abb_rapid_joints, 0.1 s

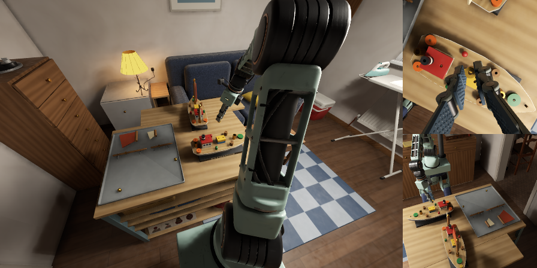R joints 25 23 2 97 17 54 -74, 542 -147 1071, 22 18 -96, 66 -76 0, 16. Torso joints 394. Base. Head -16 45. Camera -2 113 1533, 68 -19 -71, -27 -96 0
MoveAbsJ [25.4,23.3,2.1,96.8,17.4,53.7,-74.1], vmax, fine, tool0;
g_MoveTo 15.8;
Set_torso [393.9];
Set_base [0.0,0.0,0.0];
Set_head [-15.9,45.0];

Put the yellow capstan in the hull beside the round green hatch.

MoveAbsJ [30.5,26.7,1.0,94.4,18.7,55.0,-82.4], vmax, fine, tool0;
g_MoveTo 0.0;
Set_base [-0.1,0.0,0.0];
